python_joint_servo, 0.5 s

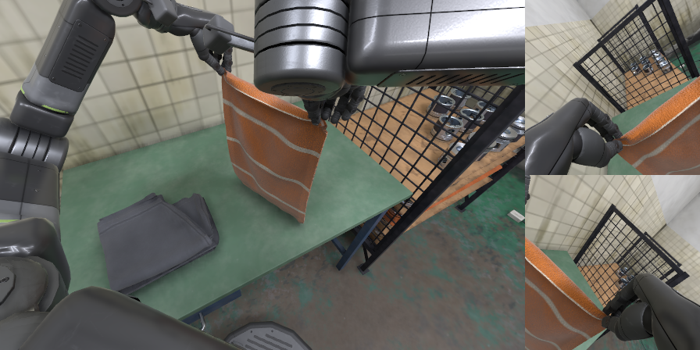R joints 120 5 -89 108 70 -105 108, 407 53 1259, 28 -5 -96, 94 -18 28, 0, tips 16 38 125, 22 53 126, 5 51 124, -12 47 121, -28 49 109. L joints 68 57 -30 104 78 -79 7, 508 283 1259, 25 -13 -96, -84 46 -28, 0, tips 16 -40 124, 22 -54 126, 5 -55 127, -13 -47 122, -28 -49 109. Torso joints 390. Base. Head 20 49. Camera 66 30 1479, 62 22 -75, 34 -94 0
right.servo_j([2.094, 0.094, -1.548, 1.888, 1.218, -1.826, 1.894])
right.gripper.move(0.000)
right.move_thumb(0.016, 0.038, 0.125)
right.move_index(0.022, 0.053, 0.126)
right.move_middle(0.005, 0.051, 0.124)
right.move_ring(-0.012, 0.047, 0.121)
right.move_little(-0.028, 0.049, 0.109)
left.servo_j([1.183, 0.996, -0.526, 1.809, 1.361, -1.387, 0.128])
left.gripper.move(0.000)
left.move_thumb(0.016, -0.040, 0.124)
left.move_index(0.022, -0.054, 0.126)
left.move_middle(0.005, -0.055, 0.127)
left.move_ring(-0.013, -0.047, 0.122)
left.move_little(-0.028, -0.049, 0.109)
torso.move(0.390)
base.move(0.000, 0.000, 0.000)
head.move(0.350, 0.851)

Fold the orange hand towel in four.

right.servo_j([2.257, 0.111, -1.566, 1.835, 1.301, -1.757, 1.818])
right.move_thumb(0.020, 0.079, 0.102)
right.move_index(0.018, 0.027, 0.114)
right.move_middle(0.005, 0.043, 0.120)
right.move_little(-0.027, 0.049, 0.109)
left.servo_j([1.304, 0.954, -0.508, 1.743, 1.391, -1.442, 0.106])
left.move_thumb(0.020, -0.077, 0.103)
left.move_index(0.019, -0.031, 0.115)
left.move_middle(0.005, -0.041, 0.120)
head.move(0.347, 0.848)
